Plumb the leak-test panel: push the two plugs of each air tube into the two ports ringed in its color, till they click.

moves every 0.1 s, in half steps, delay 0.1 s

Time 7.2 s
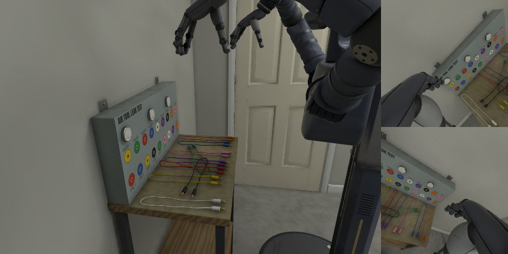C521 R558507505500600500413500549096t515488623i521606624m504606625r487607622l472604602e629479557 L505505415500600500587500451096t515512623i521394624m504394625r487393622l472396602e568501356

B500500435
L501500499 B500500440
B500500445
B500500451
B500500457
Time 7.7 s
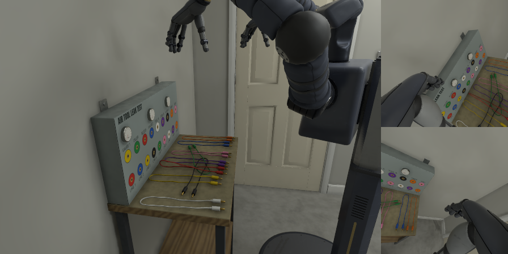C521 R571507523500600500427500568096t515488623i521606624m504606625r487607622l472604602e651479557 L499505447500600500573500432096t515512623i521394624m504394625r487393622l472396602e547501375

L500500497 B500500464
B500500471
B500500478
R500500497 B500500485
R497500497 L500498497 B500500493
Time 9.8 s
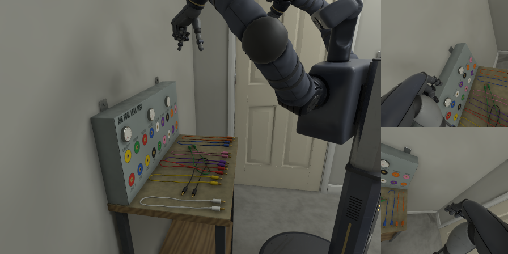C521 R579507531500600500436500577096t515488623i521606624m504606625r487607622l472604602e661478555 L498505464500600500564500423072t515512623i515395624m506456575r490460569l479461562e539501385

Lt500499500i500502501r500500497
L503512500501504499500t500491502i500515502l500500499
L506530497503510497500t500489501i500517499
L508558491504518496500t500486500i500513497
L513588490504526493500t500488495i500510487
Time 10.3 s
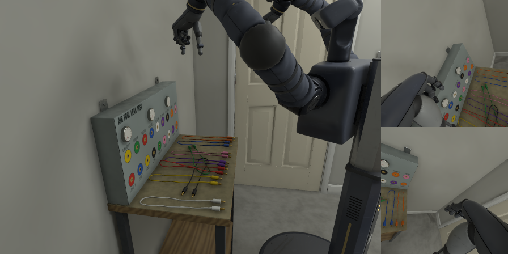C521 R580507531500600500436500577096t515488623i521606624m504606625r487607622l472604602e661478555 L499512463502600502558500419052t515501624i515412624m506456575r490460566l479461560e535509382

L514588491504526493500t500489490i501511484
L511564494503520494500t500488484i501511487
L510548496501514496500t500490487i501510494
L511544497500514494500t501489491i501510498
L510544498501514496500t501489497i501505500e433626574
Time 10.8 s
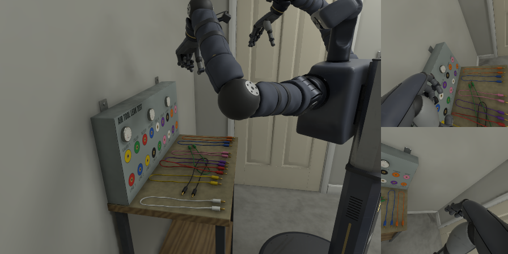C521 R580507531500600500436500577096t515488623i521606624m504606625r487607622l472604602e661478555 L503530462508600504542500409025t516483608i517429608m506456575r490460566l479461560e522538384

L510558498501518496500t502489499i501505500e433646600
L511584494500524492500t500499499i500503499m500500499e467640582
L515602490500528489500t500505500i500501500e508620535
L520610486501532490500t500500499i500502500e535606498
L522614486501534490500t500497500e551590477
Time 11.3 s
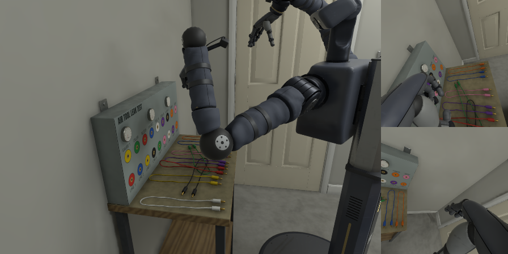C521 R579507531500600500436500577096t515488623i521606624m504606625r487607622l472604602e661479555 L507553460516599504520500402019t517478607i517433608m506457574r490460566l479461560e517574399

L522616488500534489500m500500501e559570460
L521616490500532489500t500497499i500502499e564550448
L518616490498532490500t501489496i502512495m500500498r500499498l500500498e563526441
L521614490498532490500t500498500i500501500m500499500r500499500l501500500e557504438
L521616490498530490500t500501501i499498501l500500501e547496448
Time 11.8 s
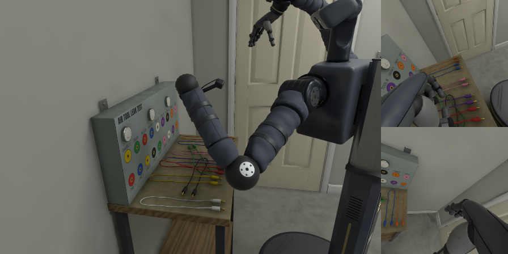C521 R579507531500600500436500577096t515488623i521606624m504606625r487607622l472604602e661478555 L513585457526596497489500401004t517468604i519441605m506457573r490459565l479461559e534586386

L517614491498528490500t500504502m500500502r500500501l500500501e535508473
L513608493497526492500e524520493
L508596497497522494500i500499500e517520500
L504574499499514496500
L504546499500508497500
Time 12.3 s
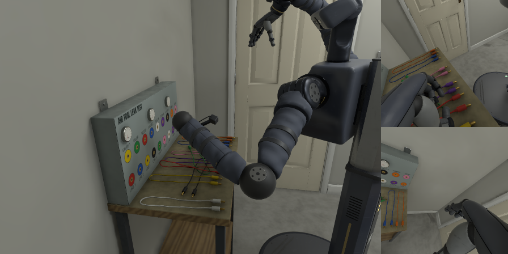C521 R579507531500600500436500577096t515488623i521606624m504606625r487607622l472604602e661478555 L516612455532594489467500405011t517472606i518435608m506457575r490459566l479461560e540589383

L501520499500504500500
L500504500
hold
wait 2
L500510500500500503500
L500524500501500504500
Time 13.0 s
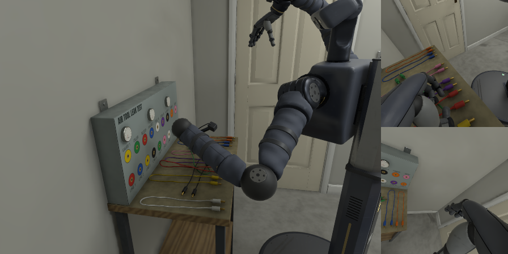C521 R579507531500600500436500577096t515488623i521606624m504606625r487607622l472604602e661478555 L516615455532594488466500406011t517472606i518435607m506457575r490459566l479461560e541590383

L500534500503502506500
L500538500503502506500
L499534501501500504500
L500526500500500503500
L500520500
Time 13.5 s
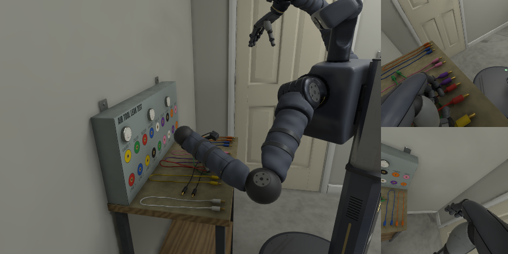C521 R579507531500600500436500577096t515488623i521606624m504606625r487607622l472604602e661478555 L516624455528595490465500406011t517472606i518435607m506457575r490459566l479461560e544593383

L503514500
L507506498
L513502496
L517500494
L518498493
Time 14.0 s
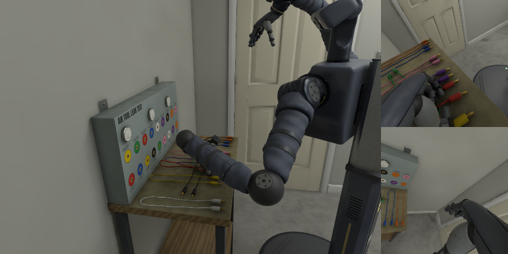C521 R579507531500600500436500577096t515488623i521606624m504606625r487607622l472604602e661478555 L518626455527596490465500406011t517472606i518435607m506457575r490459566l479461560e546594382

L518500493
L516500496
L508504497497500494500
L504506499496500487500
L501506499496500490500
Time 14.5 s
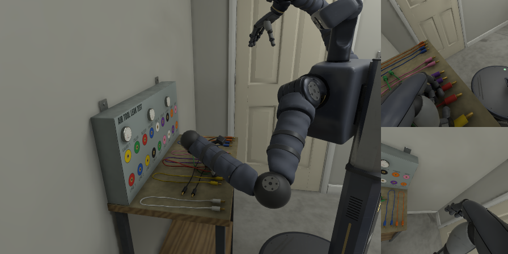C521 R580507531500600500436500577096t515488623i521606624m504606625r487607622l472604602e661478555 L522626453530595489465500406011t517472606i518435607m506457575r490459566l479461560e548594381

hold
Li500499501
hold
hold
Lt500500501
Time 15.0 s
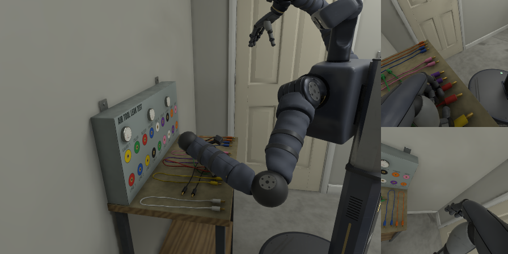C521 R579507531500600500436500577096t515488623i521606624m504606625r487607622l472604602e661478555 L522626453533594488465500406011t517472606i518435607m506457575r490459566l479461560e547594381

Li500499502
Li499499502
hold
hold
hold
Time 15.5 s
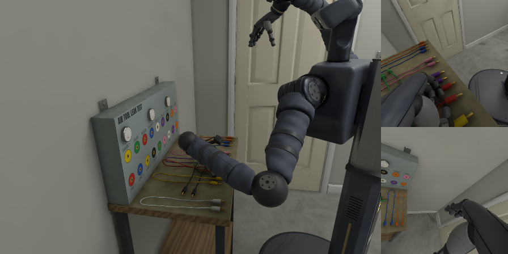C521 R579507531500600500436500577096t515488623i521606624m504606625r487607622l472604602e661478555 L522626453533594488465500406011t517472607i517435608m506457575r490459566l479461560e547594381

L501504499502500507500
L503500500504500513500
L507500498t500500499
L513502496
L513502496499500501500
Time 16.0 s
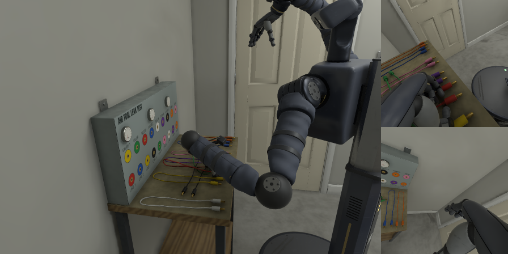C521 R579507530500600500436500577096t515488623i521606624m504606625r487607622l472604602e661479555 L522626453528596490465500406012t517472607i517434609m506457575r490459566l479461560e550595380

L513502496i500500499
L508504497497502494500i500501499
L504508499496502487500
L500506500496500490500
hold
